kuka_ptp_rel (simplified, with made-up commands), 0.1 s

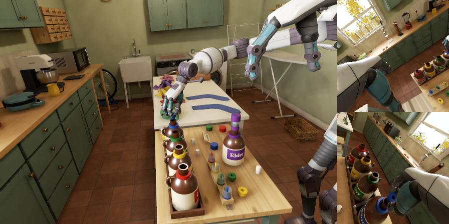R joints 84 38 -82 74 77 -41 -6, 881 -155 209, 13 1 -99, 76 64 11, 27, tips 21 32 153, 34 79 155, 8 80 154. L joints 74 58 -29 110 64 -101 33, 650 378 550, 0 0 -100, -100 0 0, 119, tips 22 14 152, 30 -130 154, 6 -130 154. Torso joints 554. Camera 925 804 664, -2 -91 -42, -100 6 -8

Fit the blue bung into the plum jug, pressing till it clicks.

R: PTP_REL {A1 -0.09, A2 -0.16, A3 -0.23, A4 -0.07, A5 -0.52, A6 -0.13, A7 0.27}
R: GRIP(12.6)
